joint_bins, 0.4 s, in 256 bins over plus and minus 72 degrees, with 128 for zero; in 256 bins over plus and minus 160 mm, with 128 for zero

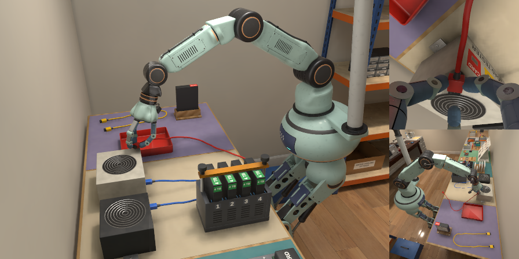R joints -8 42 67 8 41 -109, 685 130 126, 34 16 -93, -38 93 2, 33, tips 0 -16 146, 13 12 145, -34 20 146. Torso joints 239. Base. Camera 693 1175 757, -18 -85 -49, -98 21 -2

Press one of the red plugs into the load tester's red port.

129 130 125 132 132 125 32 128 128 128 128 128 128 128 128 128 128 128 128 128
